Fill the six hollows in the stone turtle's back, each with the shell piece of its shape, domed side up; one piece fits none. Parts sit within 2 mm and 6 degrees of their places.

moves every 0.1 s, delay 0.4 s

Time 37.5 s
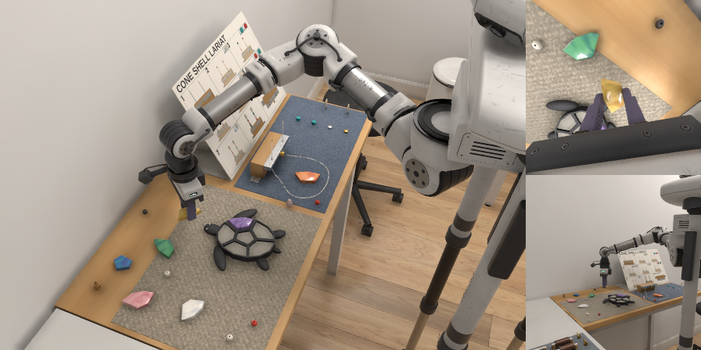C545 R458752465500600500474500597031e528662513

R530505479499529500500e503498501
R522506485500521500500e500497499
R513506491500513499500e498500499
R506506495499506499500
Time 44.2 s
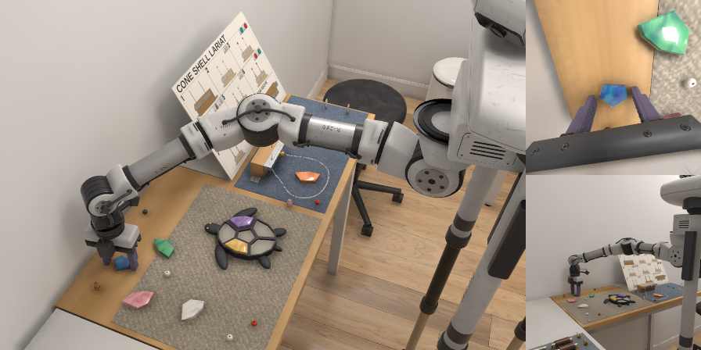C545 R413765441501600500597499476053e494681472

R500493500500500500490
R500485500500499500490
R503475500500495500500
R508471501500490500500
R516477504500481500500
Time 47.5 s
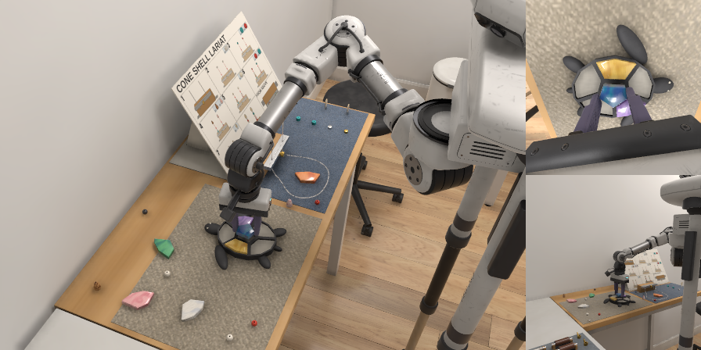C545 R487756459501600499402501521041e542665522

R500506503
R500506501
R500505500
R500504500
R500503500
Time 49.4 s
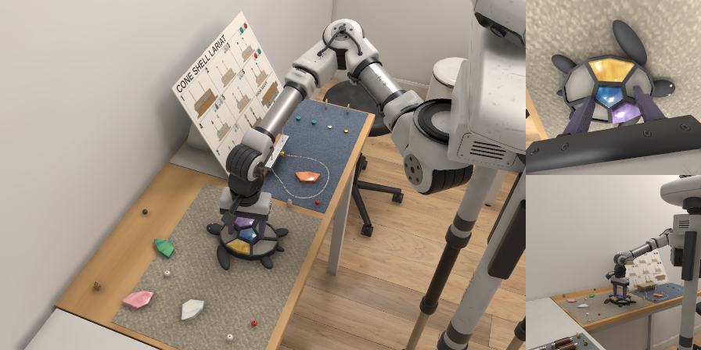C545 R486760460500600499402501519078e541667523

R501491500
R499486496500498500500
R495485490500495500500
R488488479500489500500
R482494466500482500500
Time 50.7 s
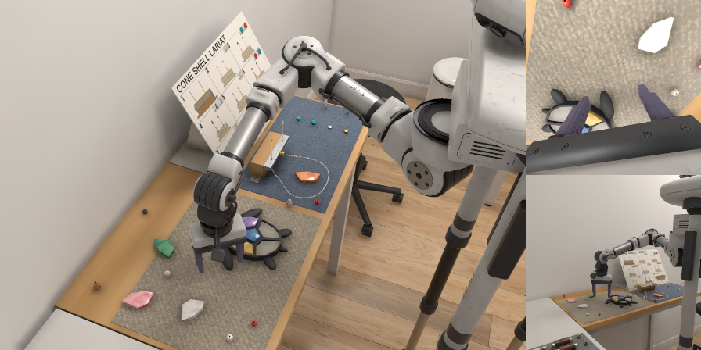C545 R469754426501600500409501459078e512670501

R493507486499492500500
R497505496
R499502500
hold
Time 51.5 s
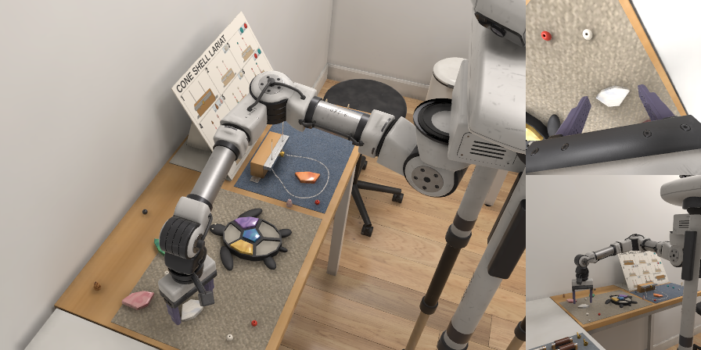C545 R459757407501600499429500429078e500676485

R501514502
R500513501
R500509500
hold
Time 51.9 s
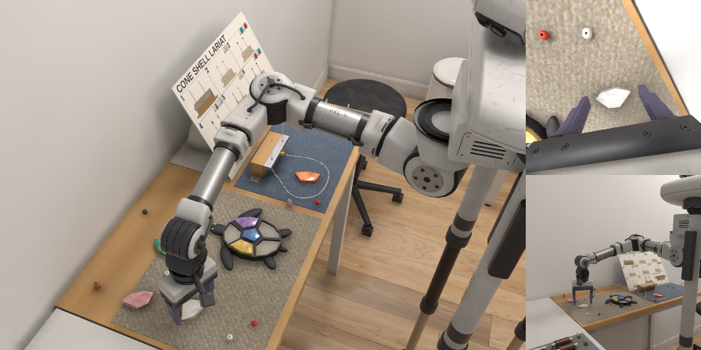C545 R459760408501600499429500429078e500677485

hold
hold
R500500500500500501460
R500500500500500501460
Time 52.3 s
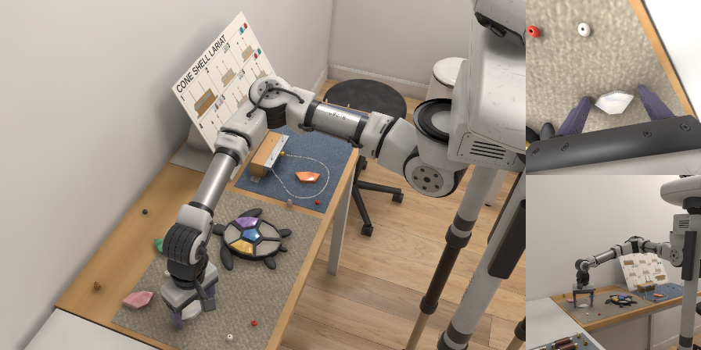C545 R459764408501600499429500429078e500680485

R500500501500500500460
hold
R500500500500500500460
R500500500501500500490
R500496500500500500490
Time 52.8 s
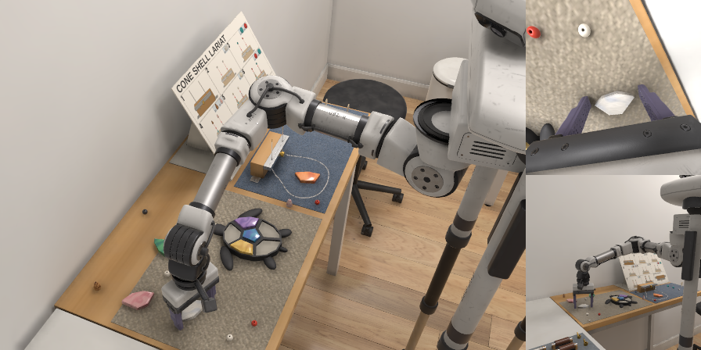C545 R460764408500600499429500429072e500679485

R500489500500500500490
R500481501500502500500
R501474505500506500500
R502475511500514500500
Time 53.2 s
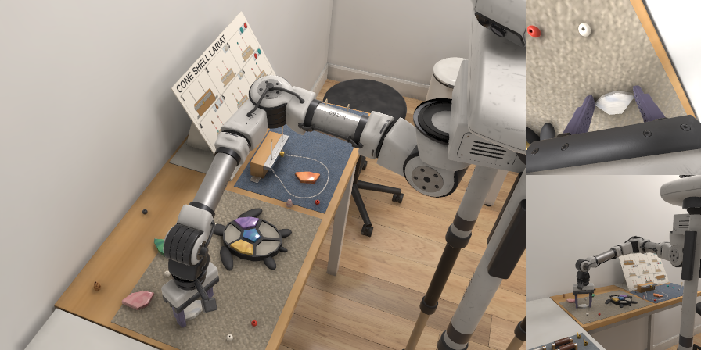C545 R459764408501600500429500429063e500679485

R504485518500523499500
R505494524500531500500
R506498528500536500500
R507500530500539500500
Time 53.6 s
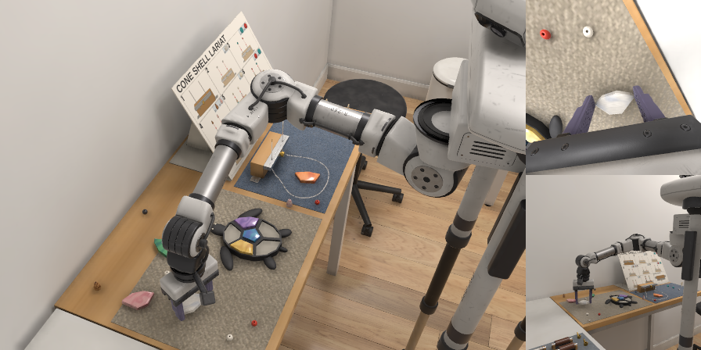C545 R460755410500600500425500434063e502673488

R507500531500540500500
R507500531500540500500
R507500531500540499500
R507500531500540499500
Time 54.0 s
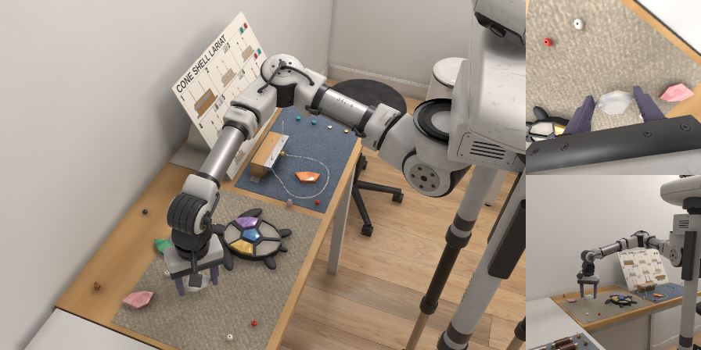C545 R462752420500600500403500476063e508670496

R506500531500541500500
R507500531500541500500
R507500531500540500500
R507500532501540500500
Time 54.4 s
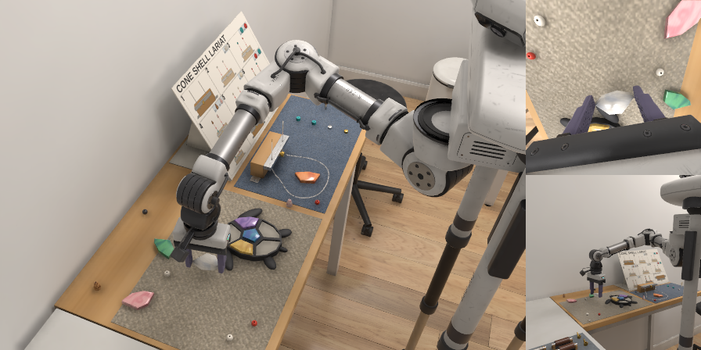C545 R465752435501600499410501543063e516667505

R507500531501540500500
R506501529500538500500
R505503526500534500500
R504505521500527500500
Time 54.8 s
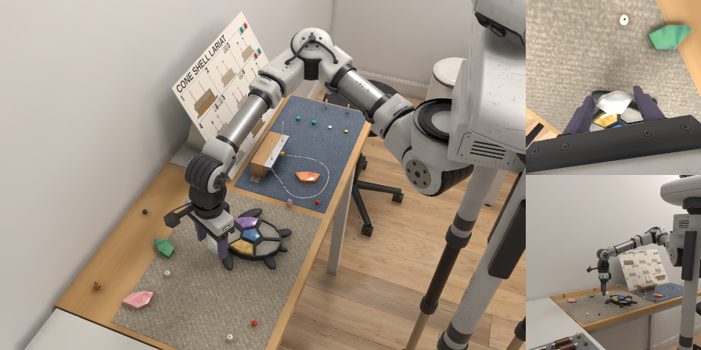C545 R468752447501600499444501583063e525664512

R503507514500518500500
R502507507500509500500
R501505502500503500500
hold
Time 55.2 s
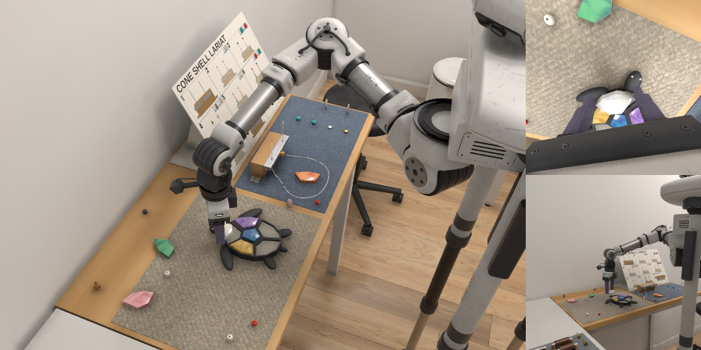C545 R471754460501600500498500600063e533662517

hold
hold
R501500500
R503501499
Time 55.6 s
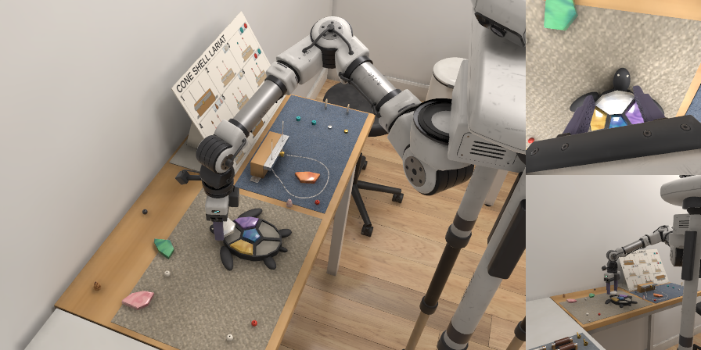C545 R471756462501600500506500600063e534663518

R506502499500501500500
R507503498
R506504499
R504505499
R502504500
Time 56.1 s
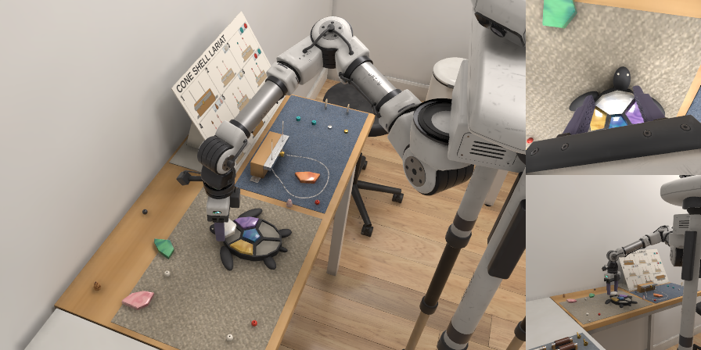C545 R473756461501600500507500600063e534663518

R501503500
hold
hold
hold
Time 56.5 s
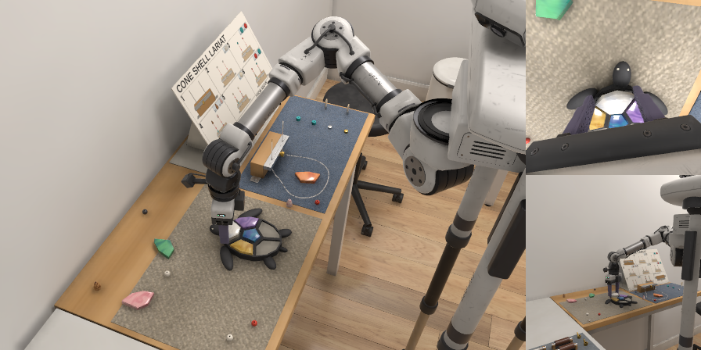C545 R475758461501600500507500600063e534664518

R500501500
R500502500
R500503500
R500503500
R500502500
R500502500
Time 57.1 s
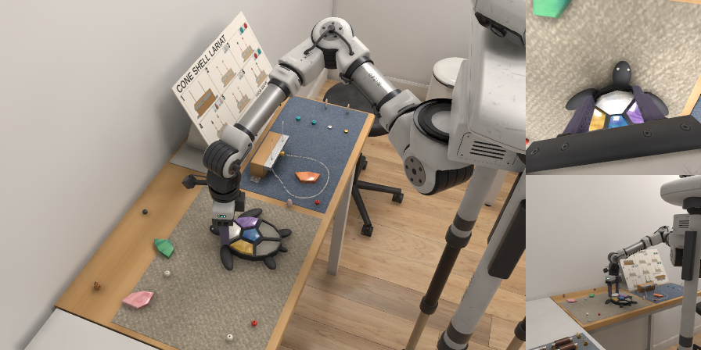C545 R475759461501600500507500600063e534664518

hold
hold
hold
R500500500500500500520
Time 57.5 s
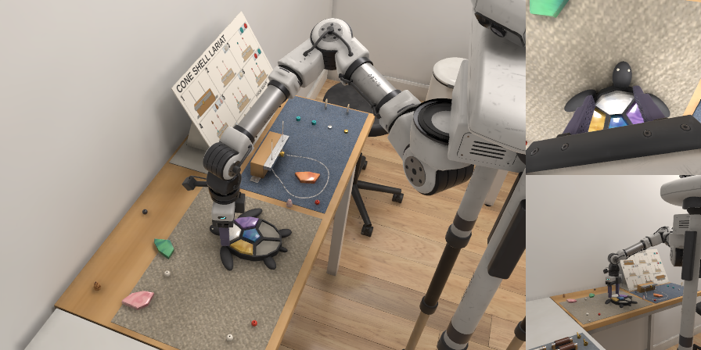C545 R475760461501600500507500600063e534665518

hold
hold
hold
hold
hold
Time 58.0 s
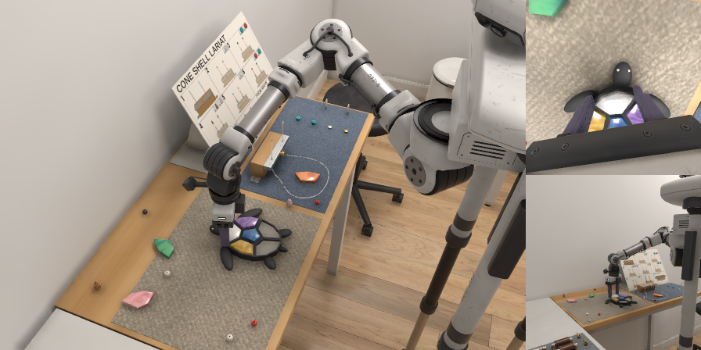C545 R475760461501600500507500600073e534665518

R500497500
R500491500
R497486499500498500500
R490484497500495500500
R478488494500490500500
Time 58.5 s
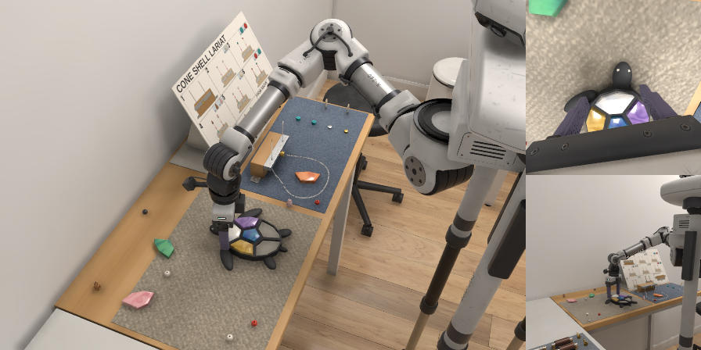C545 R475759461501600499507500600083e534664518

R464494491500483500500
R452499488500476499500
R443501485500472500500
R443503484500472500500
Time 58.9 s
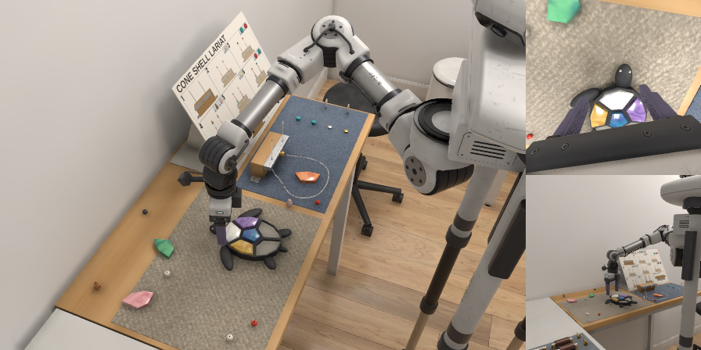C545 R468754459500600499496501600083e532663517

R447504486500474500500
R458506490500479501500
R472508493500486501500
R485508497500493501500
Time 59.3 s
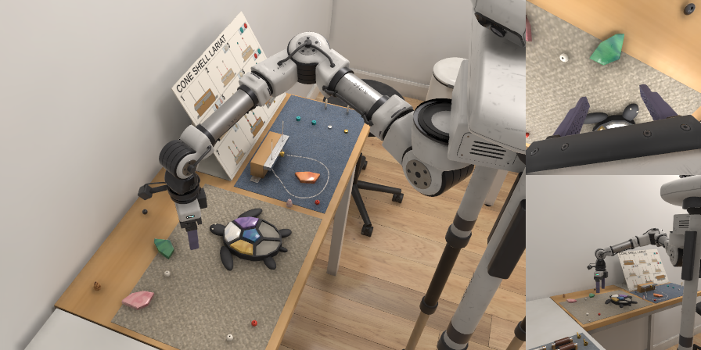C545 R447754454501600499462501592083e516670506

R494505499500497501500
R499503500
R500501500
hold
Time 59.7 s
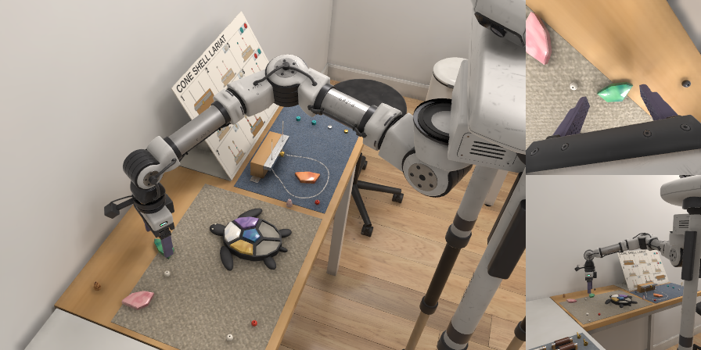C545 R434757451501600499442501581083e508675497

hold
R500503500
R501506500
R501510500
R501513500
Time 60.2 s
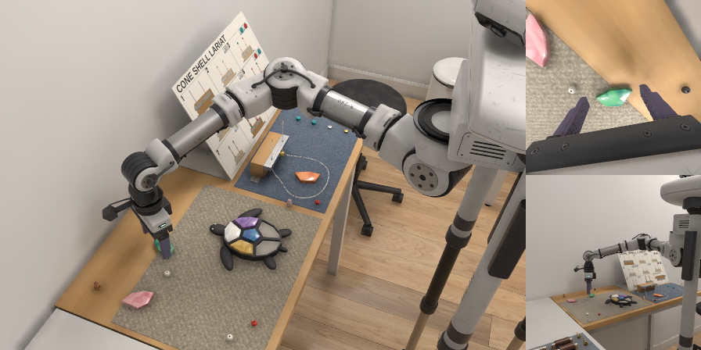C545 R434758451501600499441501581083e508676497

R501512500
R500508500
hold
R500501500
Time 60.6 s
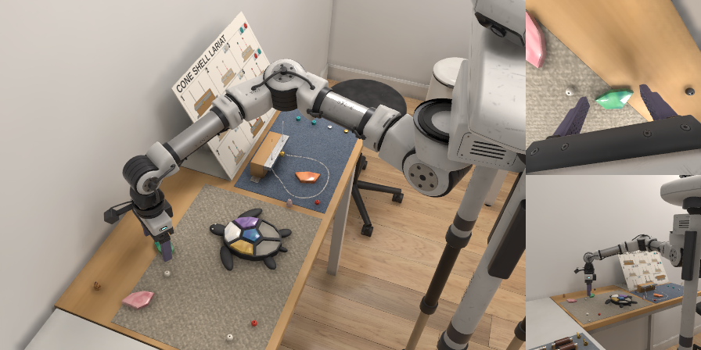C545 R434762451501600499441501581083e508678497

hold
hold
R500500500500500500460
R500500500500500500460
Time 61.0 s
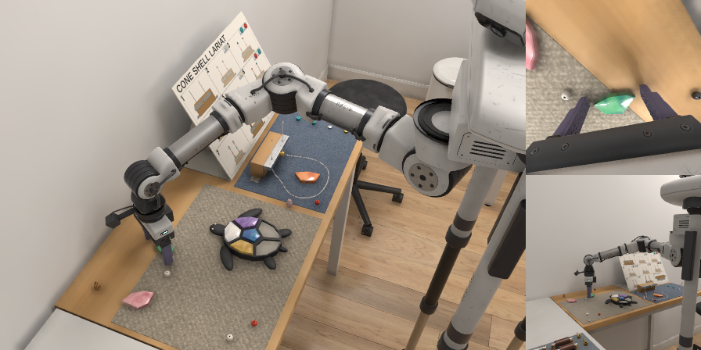C545 R434764451501600499441501581083e507679497

R500500500500500500460
hold
R500500500500500500460
R500500500500500500490
R500496500500500500490
R500489500500500500490
R502481500500498500500
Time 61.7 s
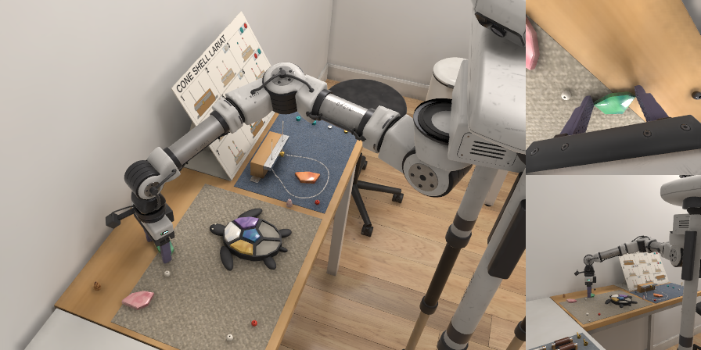C545 R434764451501600499441501581068e507679497

R505473501500494500500
R511474503500486500500
R518484504500476499500
R524493505500468499500
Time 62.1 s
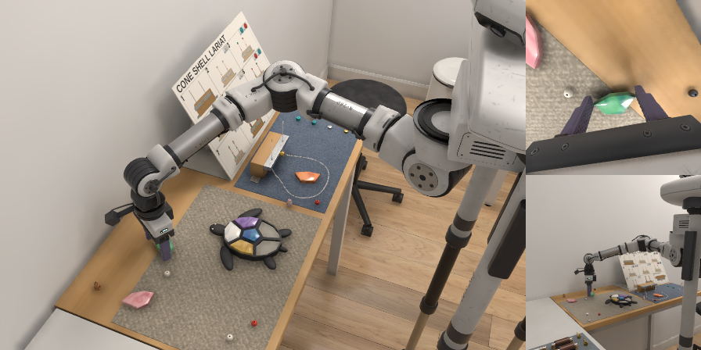C545 R435758451500600499440501580068e508677497

R529499506500462500500
R531500507500459500500
R532499507500458500500
R531500507500458499500
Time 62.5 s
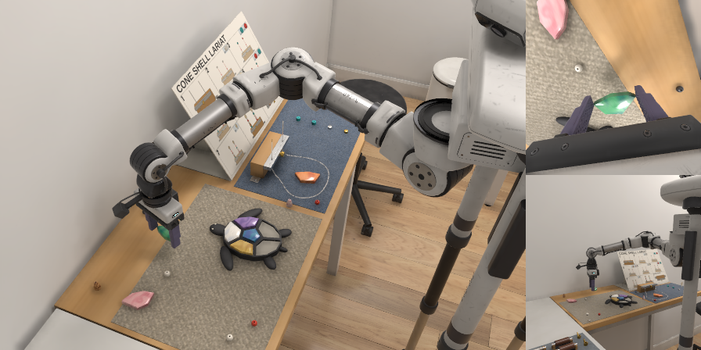C545 R443752453501600500414501551068e513672503

R532500507500458499500
R532500507500458499500
R531500507500457500500
R531500506500457500500
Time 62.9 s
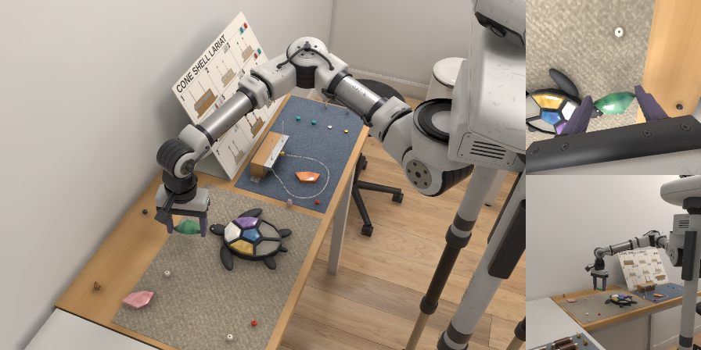C545 R457752455501600500400501490068e522671511

R532500506500458500500
R532500507500458499500
R532500507500458499500
R532500507500458499500
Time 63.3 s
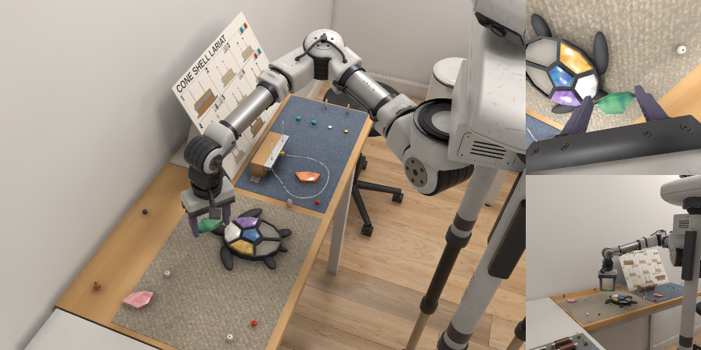C545 R471752458500600499426500433068e532670518

R532500507501458500500
R531501507501458500500
R531501507500457499500
R530502506500460499500
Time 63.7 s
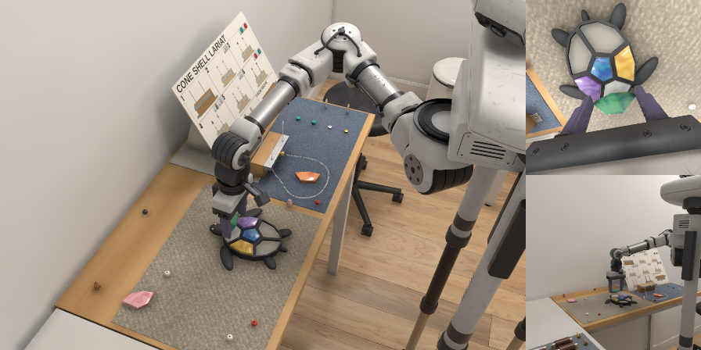C545 R483752461501600499472499404068e543669524

R527503506500464500500
R521505505500472500500e520503506
R514507503500482499500
R507507501500490499500
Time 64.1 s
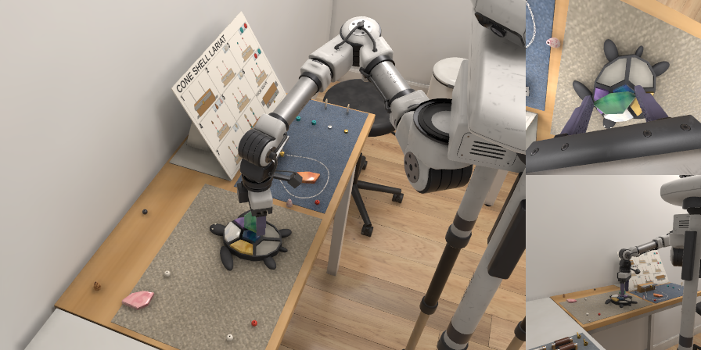C545 R498752464501600500539499408068e554668528

R503504501
R501502500
R500501500
hold
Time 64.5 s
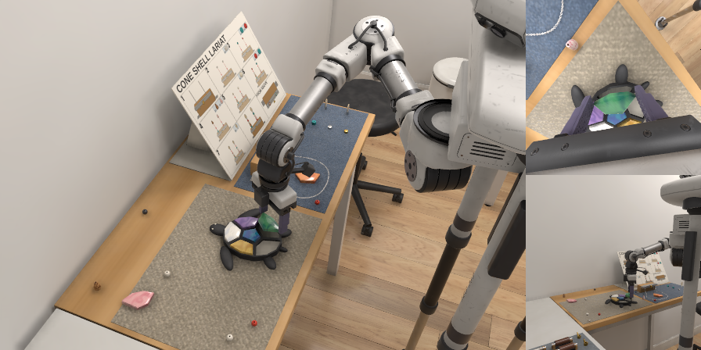C545 R503755465501600499560499420068e559669530

hold
hold
R499502499500499501500
R498505498
R498507498500499500500
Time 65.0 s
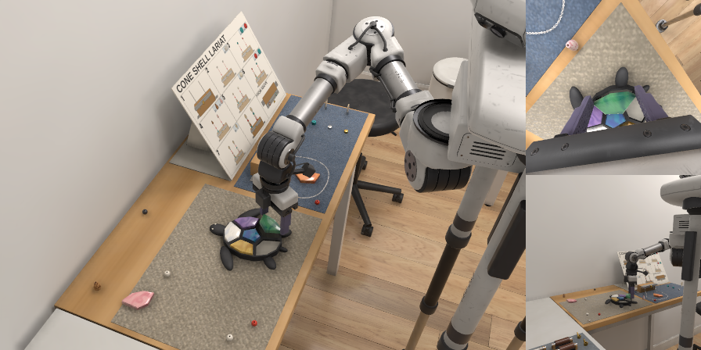C545 R503755465501600499560499420068e560669530

R499506500
R500505500
R500503500
R499503500
R500503500
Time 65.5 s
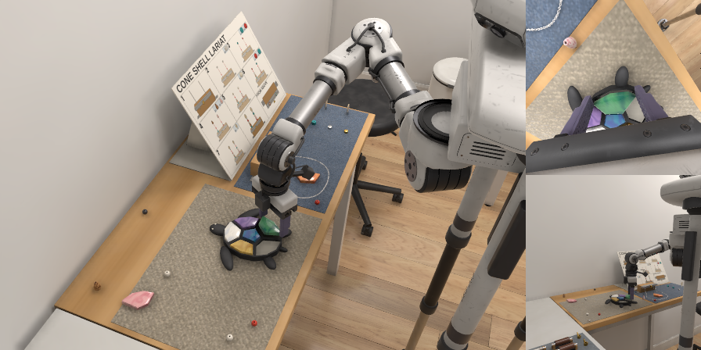C545 R503758464501600499561499421068e558671530

R500502500
R500502500
hold
hold
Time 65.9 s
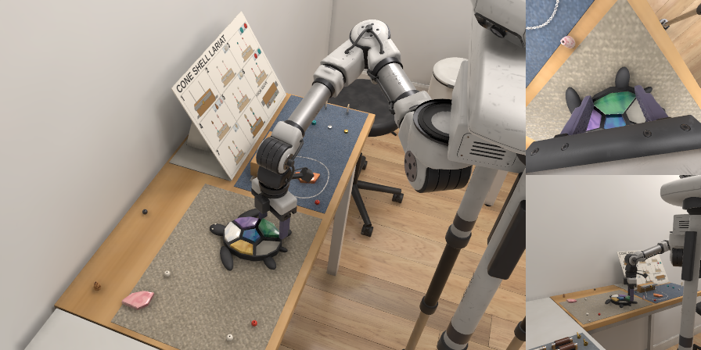C545 R502759464501600499561499421068e558672530

R500500500500500500518
hold
hold
hold
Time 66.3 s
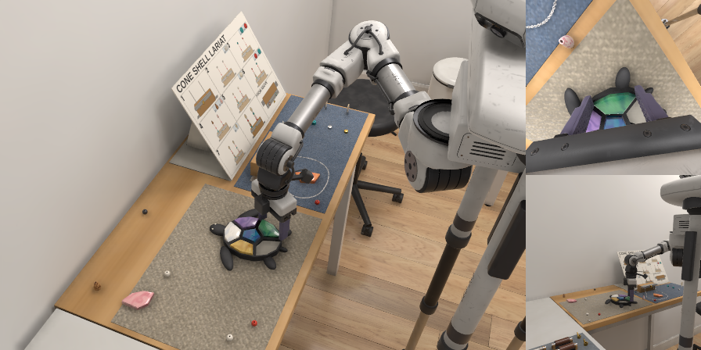C545 R502760464501600499561499421068e558672530

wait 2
R500499500
R500494500
R499488499500501500500
R494485496500504500500
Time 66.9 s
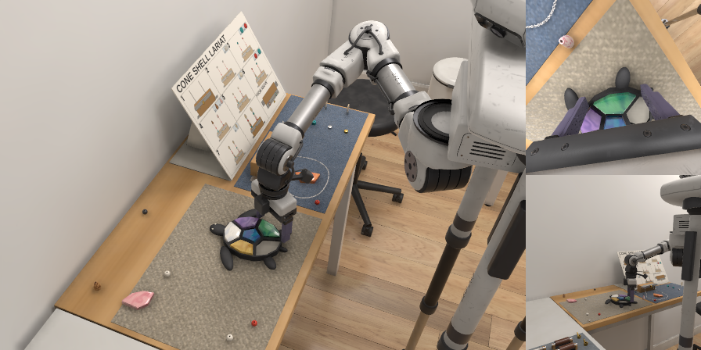C545 R502760464501600499561499421086e558672530

R487486492500510500500
R473492484500519500500
R461497476500528500500
R450500469500536500500
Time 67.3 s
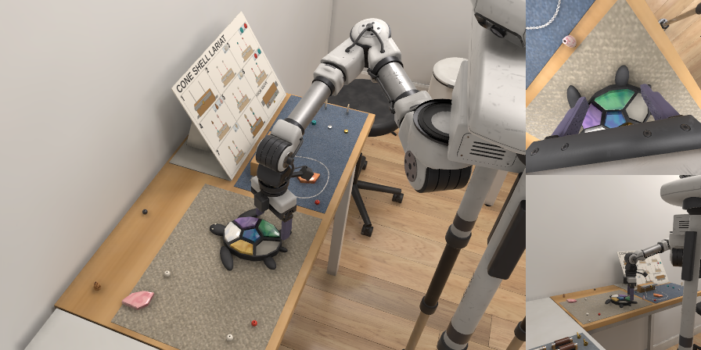C545 R501755463501600499558499418086e557670529

R444500466499540500500
R442500465500542501500
R442499465500543501500
R441500464500543500500
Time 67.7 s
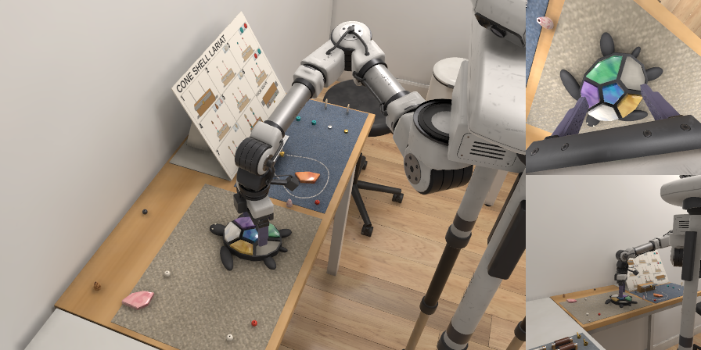C545 R483754453501600499516499401086e540671523

R441500464499542500500
R441500465500542501500
R442501466500542501500
R447504469500538501500
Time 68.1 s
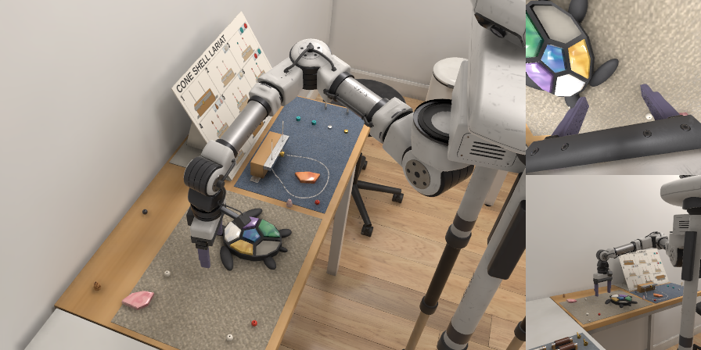C545 R457754437502600499455500411086e517674507

R455506474500533501500
R468507482500524501500
R480508489500514501500
R490506496500507501500
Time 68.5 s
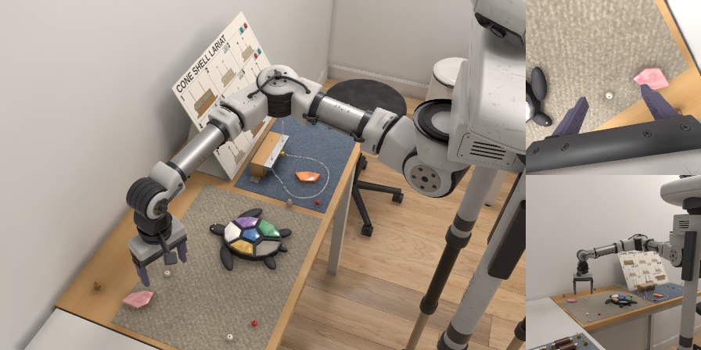C545 R436754425502600499416501446086e500678485

R497504499
R499502501
hold
hold
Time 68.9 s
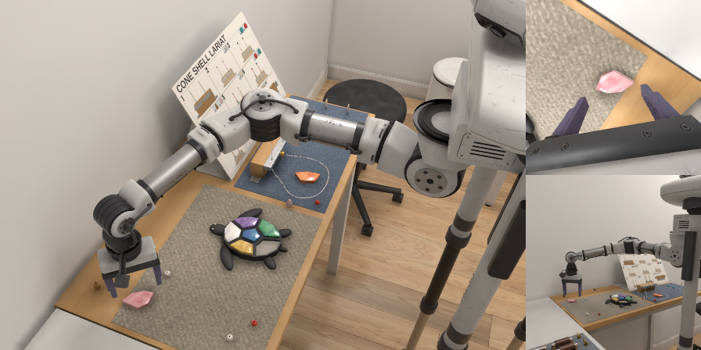C545 R426757419501600499405501469086e495681475

hold
R500503501
R500506501500499500500
R500511501
R500513501
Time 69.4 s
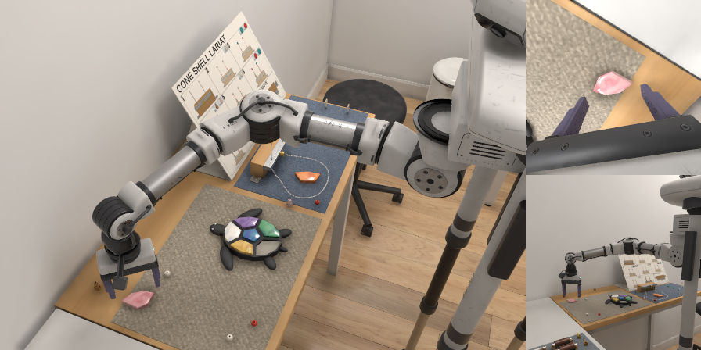C545 R426758419500600499405500468086e495681475

R500512500
R500508500
hold
R500501500
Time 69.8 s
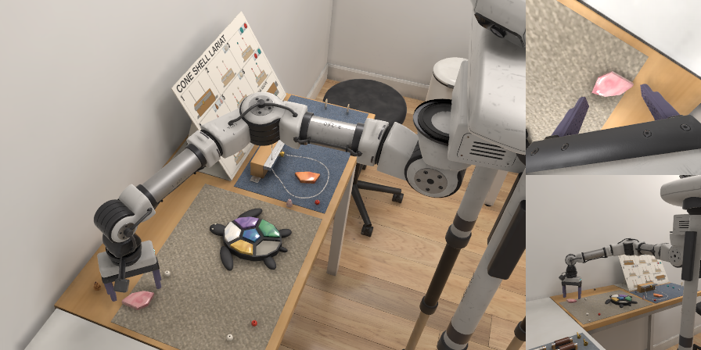C545 R426762420501600499405500468086e495684475

hold
hold
R500500500500500500460
R500500500500500500460
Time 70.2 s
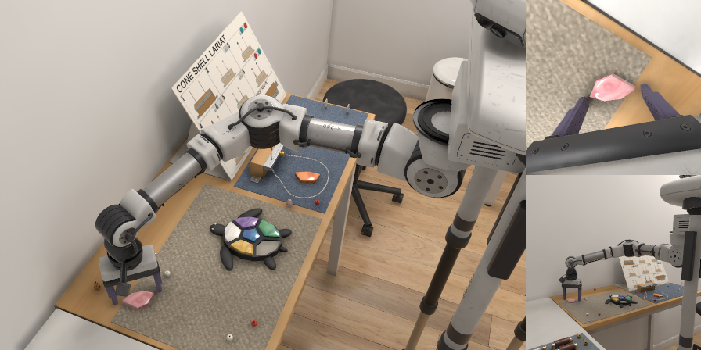C545 R426764420501600499405500468086e495685475

R500500500500500500460
R500500500500500500460
R500500500500500500490
R500500500500500500490
R500496500500500500490
R500489500
R502480501500502500500
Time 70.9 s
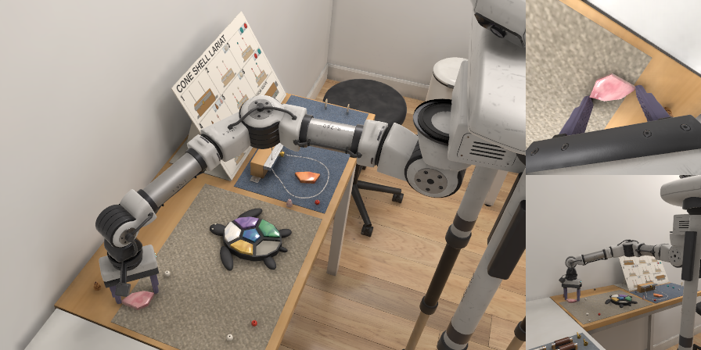C545 R426764420501600499405500468070e495685475

R506473502500506500500
R513474505500514500500
R522484508500524499500
R529493512500532499500
R534498513500537499500
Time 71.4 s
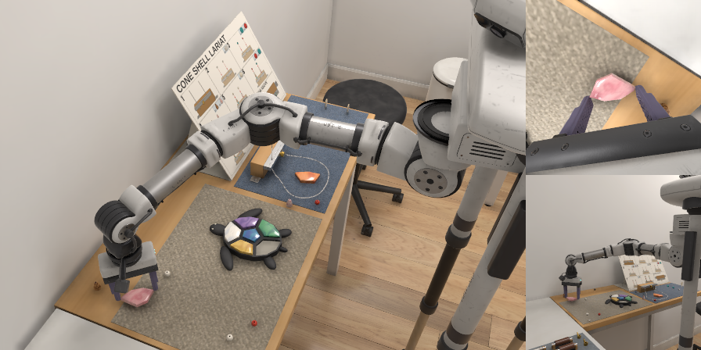C545 R427756420500600499404500471070e496680476

R537499514500541500500
R538500514500542500500
R538500515500542499500
R538500515500542499500
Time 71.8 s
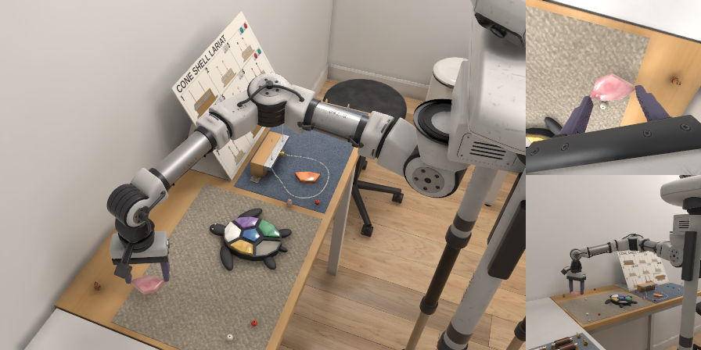C545 R439752424501600499401501515070e501674487

R538500514500542499500
R538500514500542499500
R538500514500542500500
R538500515500542500500
